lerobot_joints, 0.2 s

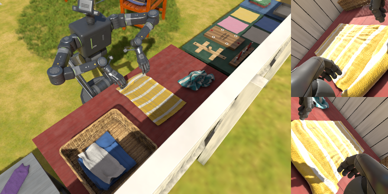R joints 103 49 -97 129 46 -68 70, 482 -113 844, 13 0 -99, 93 35 13, 60, tips 15 9 124, 21 84 125, 4 84 125, -13 85 121, -27 87 109. L joints 111 48 -107 127 48 -61 71, 492 117 844, 13 0 -99, -92 36 -12, 60, tips 15 -9 125, 21 -84 126, 4 -84 125, -12 -85 122, -28 -87 109. Torso joints 174. Base. Camera 1288 -697 1951, -42 45 -79, 72 69 2
{"right_j1.pos": 103.1, "right_j2.pos": 48.7, "right_j3.pos": -97.3, "right_j4.pos": 128.9, "right_j5.pos": 46.1, "right_j6.pos": -67.7, "right_j7.pos": 69.6, "right_grip.pos": 63, "right_thumb_x.pos": 14.7, "right_thumb_y.pos": 8.9, "right_thumb_z.pos": 124.4, "right_index_x.pos": 21.1, "right_index_y.pos": 84.1, "right_index_z.pos": 125.0, "right_middle_x.pos": 3.6, "right_middle_y.pos": 83.9, "right_middle_z.pos": 125.1, "right_ring_x.pos": -12.5, "right_ring_y.pos": 84.8, "right_ring_z.pos": 121.2, "right_little_x.pos": -27.2, "right_little_y.pos": 87.2, "right_little_z.pos": 109.4, "left_j1.pos": 111.2, "left_j2.pos": 48.3, "left_j3.pos": -106.6, "left_j4.pos": 126.8, "left_j5.pos": 47.6, "left_j6.pos": -60.8, "left_j7.pos": 71.0, "left_grip.pos": 62, "left_thumb_x.pos": 14.9, "left_thumb_y.pos": -9.3, "left_thumb_z.pos": 124.6, "left_index_x.pos": 21.4, "left_index_y.pos": -84.3, "left_index_z.pos": 125.5, "left_middle_x.pos": 3.8, "left_middle_y.pos": -84.1, "left_middle_z.pos": 125.5, "left_ring_x.pos": -12.4, "left_ring_y.pos": -84.6, "left_ring_z.pos": 122.1, "left_little_x.pos": -27.6, "left_little_y.pos": -86.9, "left_little_z.pos": 109.0, "t1.pos": 174.1, "forward.pos": 0.0, "left.pos": 0.0, "turn_left.pos": 0.0}

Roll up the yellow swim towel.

{"right_j1.pos": 99.6, "right_j2.pos": 42.4, "right_j3.pos": -97.9, "right_j4.pos": 132.6, "right_j5.pos": 32.7, "right_j6.pos": -77.0, "right_j7.pos": 81.2, "right_grip.pos": 63, "right_thumb_x.pos": 14.8, "right_thumb_y.pos": 8.8, "right_thumb_z.pos": 124.4, "right_index_x.pos": 21.1, "right_index_y.pos": 84.3, "right_index_z.pos": 125.0, "right_middle_x.pos": 3.7, "right_middle_y.pos": 84.1, "right_middle_z.pos": 125.1, "right_ring_x.pos": -12.5, "right_ring_y.pos": 85.0, "right_ring_z.pos": 121.3, "right_little_x.pos": -27.2, "right_little_y.pos": 87.2, "right_little_z.pos": 109.4, "left_j1.pos": 106.9, "left_j2.pos": 42.2, "left_j3.pos": -105.9, "left_j4.pos": 130.7, "left_j5.pos": 33.7, "left_j6.pos": -71.4, "left_j7.pos": 84.7, "left_grip.pos": 62, "left_thumb_x.pos": 15.0, "left_thumb_y.pos": -9.5, "left_thumb_z.pos": 124.5, "left_index_x.pos": 21.3, "left_index_y.pos": -84.5, "left_index_z.pos": 125.5, "left_middle_x.pos": 3.8, "left_middle_y.pos": -84.3, "left_middle_z.pos": 125.5, "left_ring_x.pos": -12.4, "left_ring_y.pos": -84.8, "left_ring_z.pos": 122.1, "left_little_x.pos": -27.4, "left_little_y.pos": -87.5, "left_little_z.pos": 108.9, "t1.pos": 174.1, "forward.pos": 0.1, "left.pos": 0.0, "turn_left.pos": 0.0}
